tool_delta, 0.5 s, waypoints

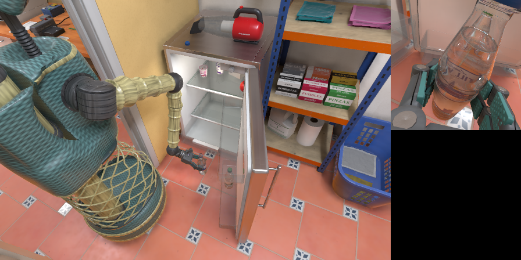R -72 1315 828, 83 49 -25, -29 0 -96, 59. Camera 1541, -7 75 66, 100 9 0

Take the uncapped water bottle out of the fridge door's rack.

R410481531500499501494
